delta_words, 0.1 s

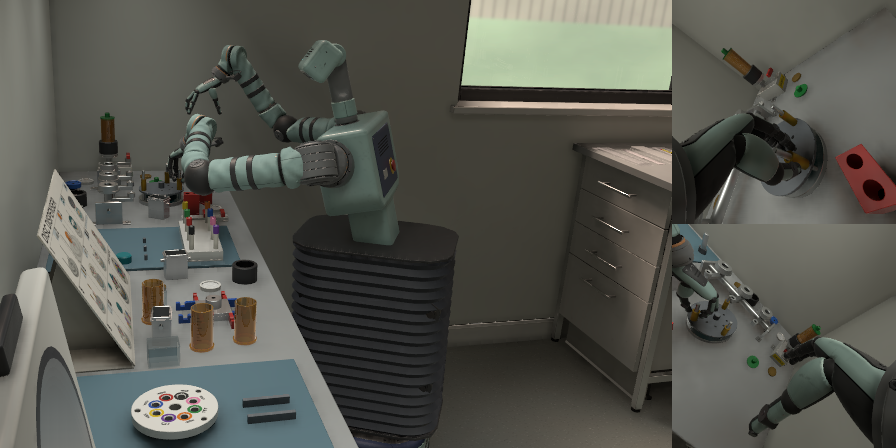R -403 469 2442, 0 100 0, -96 0 -27, 81, tips 13 -10 103, 18 89 104, 3 90 105. L -440 635 2209, -3 100 2, 83 4 -56, 15, tips 12 -25 104, 20 -52 105, 5 -53 106. Base. Camera 713, 2 32 95, 100 -6 0

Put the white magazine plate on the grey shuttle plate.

R right 0t500500500 L right 1 up 24 near 1 open 14t500507500i500493500m500493500 B500500500
